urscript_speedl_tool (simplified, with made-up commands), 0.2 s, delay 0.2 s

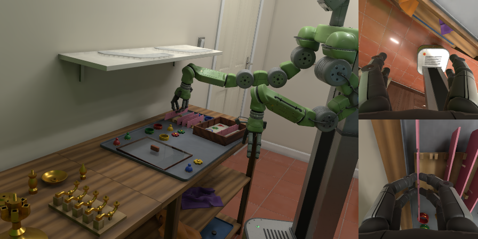R 54 591 1874, -18 98 12, 83 22 -52, 0, tips 18 -6 146, 18 7 146, -18 7 146, -18 -7 146. L 384 571 1353, 0 100 0, 4 0 100, 126, tips 18 74 147, 18 -74 147, -18 -74 147, -18 74 147. Base. Camera 657, 4 33 94, 99 -11 0

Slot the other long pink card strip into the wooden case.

right: speedl(in_tool([0.001, 0.110, -0.111, 0.20, 0.03, 0.06]), a=5)
right: rq_move(255)
right: set_thumb([0.000, 0.000, 0.000])
right: set_index([0.000, 0.000, 0.000])
right: set_middle([0.000, 0.000, 0.000])
right: set_ring([0.000, 0.000, 0.000])
left: speedl(in_tool([0.000, 0.000, 0.000, 0.00, 0.00, 0.00]), a=5)
left: rq_move(0)
left: set_thumb([0.000, 0.000, 0.000])
left: set_index([0.000, 0.000, 0.000])
left: set_middle([0.000, 0.000, 0.000])
left: set_ring([0.000, 0.000, 0.000])
set_base([0.000, 0.000, 0.00])
